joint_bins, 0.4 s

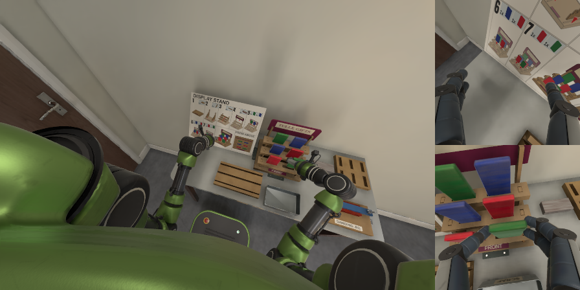R joints 22 -11 131 50 -92 71, 499 -269 160, 68 -6 -73, -7 -100 2, 53, tips 0 -35 145, 12 36 147, -12 35 147. L joints -1 -14 128 16 -66 113, 501 229 111, 47 33 -82, 57 -82 0, 126, tips 0 75 145, 12 -74 147, -12 -74 147. Torso joints 617. Base. Camera 97 20 808, 49 15 -86, 30 -95 0

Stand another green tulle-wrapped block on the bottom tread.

126 127 122 129 131 121 78 128 128 128 128 128 128 128 128 128 128 128 128 128 128 128 255 128 128 128 128 128 128 128 128 128 128 128 128 128
